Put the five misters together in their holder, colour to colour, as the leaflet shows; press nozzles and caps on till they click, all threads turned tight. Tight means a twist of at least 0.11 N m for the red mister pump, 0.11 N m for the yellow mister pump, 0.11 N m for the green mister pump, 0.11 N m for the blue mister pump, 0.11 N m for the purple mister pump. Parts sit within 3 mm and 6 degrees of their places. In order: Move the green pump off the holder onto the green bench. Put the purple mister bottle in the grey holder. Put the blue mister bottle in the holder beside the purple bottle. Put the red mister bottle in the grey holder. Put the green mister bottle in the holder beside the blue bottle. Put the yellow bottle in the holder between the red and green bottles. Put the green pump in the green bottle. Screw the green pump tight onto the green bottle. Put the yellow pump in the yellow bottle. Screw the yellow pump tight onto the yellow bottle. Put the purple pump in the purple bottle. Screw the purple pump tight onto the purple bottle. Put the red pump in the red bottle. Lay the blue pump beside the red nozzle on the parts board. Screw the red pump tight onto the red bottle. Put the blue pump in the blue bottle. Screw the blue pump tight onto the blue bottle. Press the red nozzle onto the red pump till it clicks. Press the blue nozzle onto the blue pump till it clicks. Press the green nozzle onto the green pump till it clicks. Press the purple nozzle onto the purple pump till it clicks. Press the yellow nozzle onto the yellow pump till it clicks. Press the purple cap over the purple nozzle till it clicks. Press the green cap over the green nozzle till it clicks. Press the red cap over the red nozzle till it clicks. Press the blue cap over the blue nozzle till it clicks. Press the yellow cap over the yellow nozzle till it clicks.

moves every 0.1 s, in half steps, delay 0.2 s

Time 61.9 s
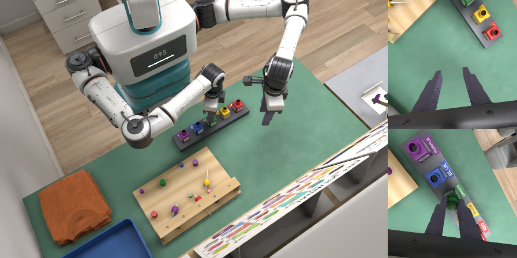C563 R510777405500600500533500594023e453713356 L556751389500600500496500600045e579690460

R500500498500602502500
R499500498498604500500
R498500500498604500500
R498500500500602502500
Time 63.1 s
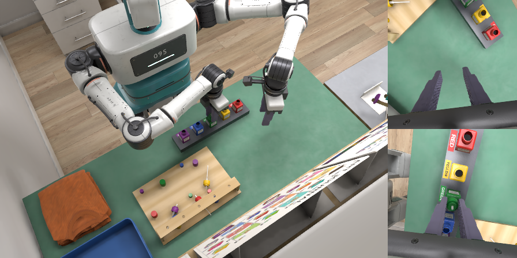C563 R510777405500600500541500409023e453715356 L556751389500600500496500600045e579689460

R500500500500602500500
R500502500500602502500
R500502500500602502500
R498500500500602502500
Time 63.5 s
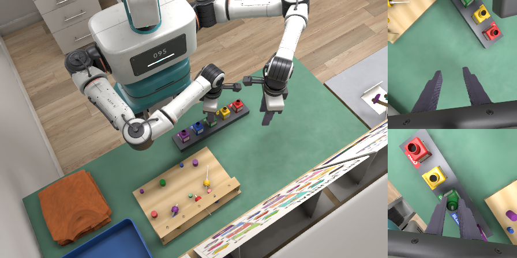C563 R510777405500600500464500407023e453718356 L556751389500600500496500600045e579689460

R498500500500602500500
R500500500500602500500
R500500500500604502500
R500500500500604502500e504488501
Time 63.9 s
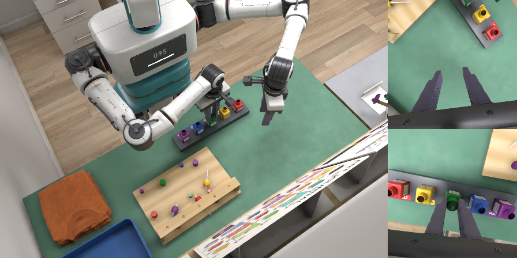C563 R510777405500600500409500459023e453720356 L556751389500600500496500600045e579689460

R500500500500602500500
R500500500500594500510
R500500500500558500500
R500500500500520500500
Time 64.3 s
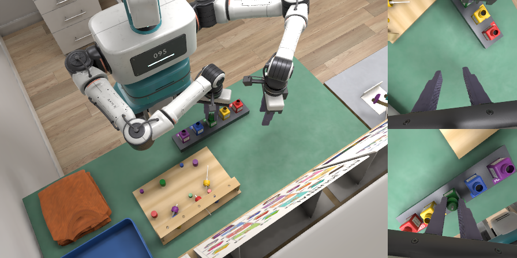C563 R510777405500600500406500534023e453719356 L556751389500600500496500600045e579689460

hold
hold
hold
R500500500500456500500
R500500500500414500500
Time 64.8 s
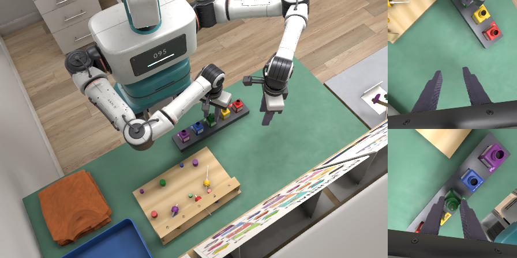C563 R510777405500600500410500543033e453719356 L556751389500600500496500600045e579689460

R500500500500402500500
R500500500500400500500
R500500500500400500500
R500500500500400500500
